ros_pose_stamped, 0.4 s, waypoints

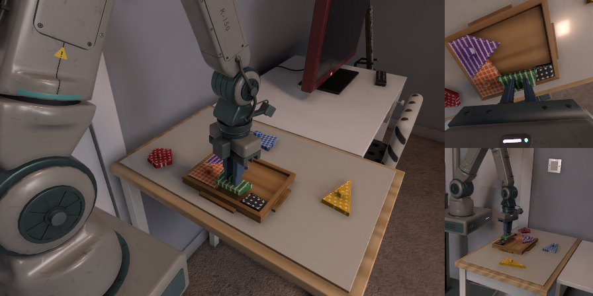R 403 -86 67, 0 1 -100, -35 -94 -1, 18. Camera -45 -314 501, 71 40 -58, 49 -87 0
pose: {position: {x: 0.4032, y: -0.0862, z: 0.0672}, orientation: {x: -0.984, y: 0.179, z: -0.001, w: 0.004}}
gripper: {position: 0.0184}

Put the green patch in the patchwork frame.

pose: {position: {x: 0.4040, y: -0.0868, z: 0.0649}, orientation: {x: -0.984, y: 0.178, z: -0.001, w: 0.004}}
gripper: {position: 0.0134}
